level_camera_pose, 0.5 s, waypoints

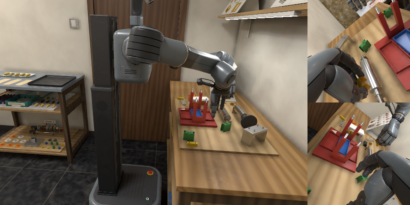R 289 360 840, 1 100 1, 31 -1 95, 71, tips 17 3 124, 28 90 125, 6 90 125, -17 90 121. L 448 395 1158, 0 100 1, -1 -1 100, 18, tips 18 -30 123, 25 -65 124, 6 -64 124, -14 -62 121. Base. Camera 1283, 2 37 93, 100 -4 0
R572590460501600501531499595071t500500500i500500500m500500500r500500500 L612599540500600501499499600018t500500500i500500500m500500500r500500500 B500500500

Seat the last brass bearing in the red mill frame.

Ri500499500 L586588518499600500505500600003t499487497i499506498m500504498r500502499
